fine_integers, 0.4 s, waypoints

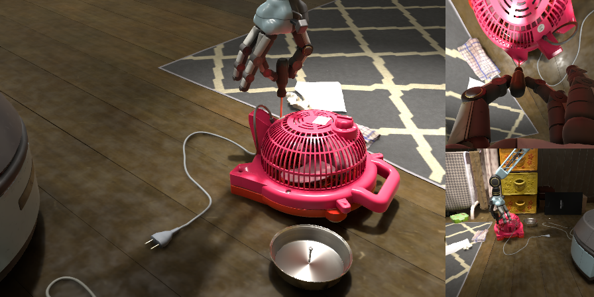R 838 260 219, 5 1 -100, -98 -17 -5, 19, tips 0 -26 175, 30 100 175, 0 17 176, -30 94 176. Camera 544 -824 707, 12 84 -53, 99 -14 1
83758,25951,21900,-23732,19924,-489,1894,0,-2573,17538,3034,9957,17477,0,1652,17639,-3034,9449,17577

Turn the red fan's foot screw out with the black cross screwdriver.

83750,25837,21680,-26376,16558,-401,416,0,-1100,17013,3034,9939,17487,0,-564,16685,-3034,9452,17573
